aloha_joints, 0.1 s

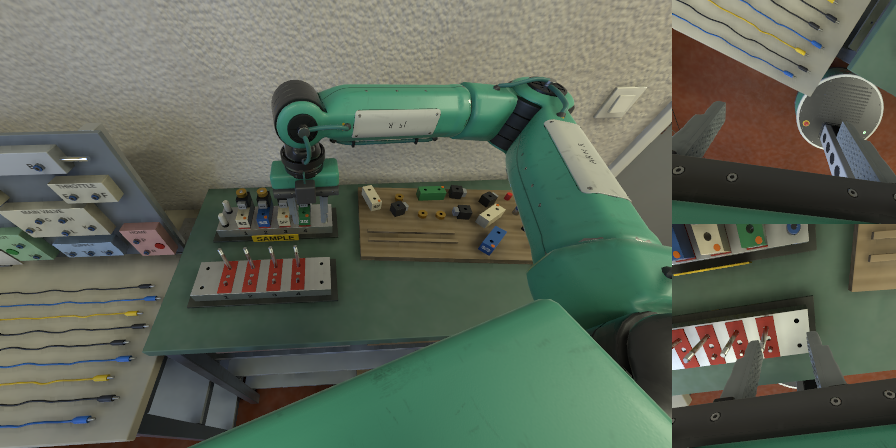R joints 94 35 -85 118 -84 95 -82, 477 -98 174, 1 0 -100, -27 -96 0, 44. L joints 7 100 16 123 112 -104 36, 382 449 289, 0 0 -100, 0 -100 0, 110. Torso joints 615. Base. Head -20 49. Camera 127 -25 553, 62 -23 -75, -34 -94 0
[0.128, 1.748, 0.285, 2.140, 1.952, -1.813, 0.631, 1.00, 1.634, 0.608, -1.479, 2.052, -1.474, 1.659, -1.423, 0.40, 0.615, 0.000, 0.000, 0.000, -0.350, 0.849]

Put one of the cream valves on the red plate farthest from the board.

[0.128, 1.756, 0.290, 2.135, 1.960, -1.813, 0.628, 1.00, 1.619, 0.706, -1.484, 2.004, -1.495, 1.662, -1.623, 0.40, 0.612, 0.000, 0.000, 0.000, -0.349, 0.849]
